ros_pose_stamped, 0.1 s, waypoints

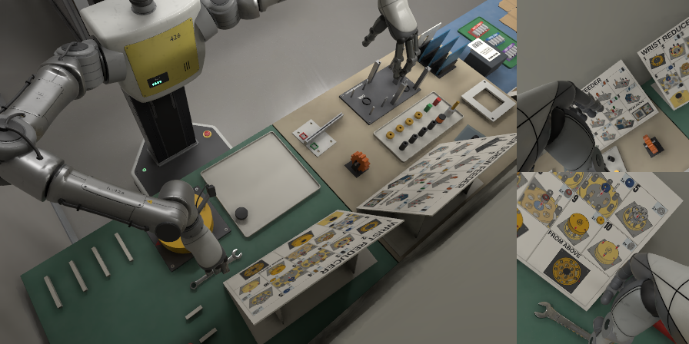R 694 -209 111, -1 0 -100, 100 -1 -1, 10, tips 17 31 121, 18 67 123, 7 47 79, -11 43 71. L 591 382 405, 0 0 -100, -100 0 0, 104, tips 9 10 133, 25 -112 135, 7 -113 135, -11 -113 131. Base. Camera 915 -279 1025, -35 31 -88, 60 80 4
right_pose: {position: {x: 0.6938, y: -0.2086, z: 0.1112}, orientation: {x: -0.709, y: -0.705, z: 0.006, w: 0.003}}
right_gripper: {position: 0.0099}
right_thumb: {thumb_x: 0.0165, thumb_y: 0.0310, thumb_z: 0.1214}
right_index: {index_x: 0.0184, index_y: 0.0673, index_z: 0.1227}
right_middle: {middle_x: 0.0070, middle_y: 0.0470, middle_z: 0.0794}
right_ring: {ring_x: -0.0109, ring_y: 0.0433, ring_z: 0.0708}
left_pose: {position: {x: 0.5910, y: 0.3816, z: 0.4048}, orientation: {x: 0.707, y: -0.707, z: 0.000, w: 0.000}}
left_gripper: {position: 0.1037}
left_thumb: {thumb_x: 0.0088, thumb_y: 0.0099, thumb_z: 0.1331}
left_index: {index_x: 0.0249, index_y: -0.1125, index_z: 0.1348}
left_middle: {middle_x: 0.0065, middle_y: -0.1126, middle_z: 0.1353}
left_ring: {ring_x: -0.0113, ring_y: -0.1132, ring_z: 0.1313}
base: {forward: 0.0000, left: 0.0000, turn_left: 0.000}

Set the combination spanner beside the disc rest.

right_pose: {position: {x: 0.7007, y: -0.2071, z: 0.1005}, orientation: {x: -0.713, y: -0.701, z: 0.001, w: 0.002}}
right_gripper: {position: 0.0091}
right_thumb: {thumb_x: 0.0163, thumb_y: 0.0329, thumb_z: 0.1217}
right_index: {index_x: 0.0182, index_y: 0.0664, index_z: 0.1229}
right_middle: {middle_x: 0.0069, middle_y: 0.0471, middle_z: 0.0788}
right_ring: {ring_x: -0.0106, ring_y: 0.0435, ring_z: 0.0699}
left_pose: {position: {x: 0.5915, y: 0.3819, z: 0.4053}, orientation: {x: 0.707, y: -0.707, z: 0.000, w: 0.000}}
base: {forward: 0.0008, left: 0.0003, turn_left: 0.000}
